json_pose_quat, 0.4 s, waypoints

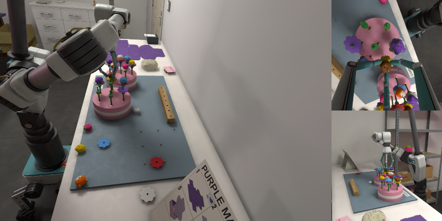R 418 44 179, -1 7 -100, -54 84 6, 29, tips 0 -23 198, 15 8 197, -21 12 198. Base. Camera 505 -844 652, 20 76 -62, 98 -17 11
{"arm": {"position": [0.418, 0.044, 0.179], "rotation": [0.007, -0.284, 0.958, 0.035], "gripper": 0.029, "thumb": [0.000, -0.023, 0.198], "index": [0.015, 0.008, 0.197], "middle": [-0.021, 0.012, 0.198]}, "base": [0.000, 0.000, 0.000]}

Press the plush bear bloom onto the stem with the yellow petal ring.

{"arm": {"position": [0.418, 0.043, 0.167], "rotation": [0.005, -0.284, 0.958, 0.034], "gripper": 0.015, "thumb": [-0.001, -0.009, 0.194], "index": [0.011, 0.005, 0.196], "middle": [-0.004, -0.006, 0.191]}}
